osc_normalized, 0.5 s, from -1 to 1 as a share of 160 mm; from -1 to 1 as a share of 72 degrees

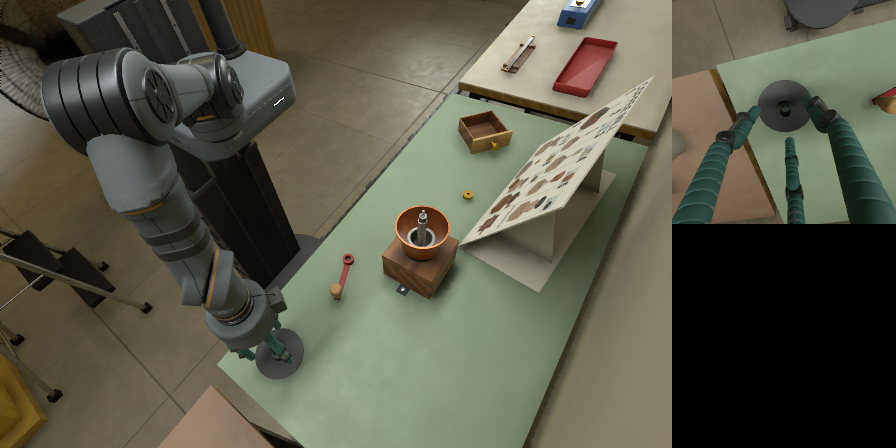R 426 -295 59, 0 0 -100, -50 87 0, 74. Base. Camera 754 -335 759, -46 40 -80, 78 61 -15

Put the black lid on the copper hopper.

[0.005, 0.012, -0.189, 0.000, 0.000, 0.000, 0.18, 0.000, 0.000, 0.000]
